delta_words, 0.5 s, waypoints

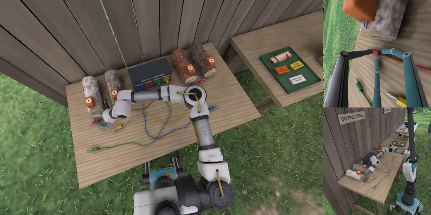R -405 827 225, -72 69 0, 69 72 0, 32, tips 0 -23 199, 19 12 200, -19 11 200. Base. Camera 847, 0 93 36, 100 0 0

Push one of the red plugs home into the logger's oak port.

R right 14 up 18 near 19 tipaway 0 open 1t500500500i499500500m500501500 B500500500
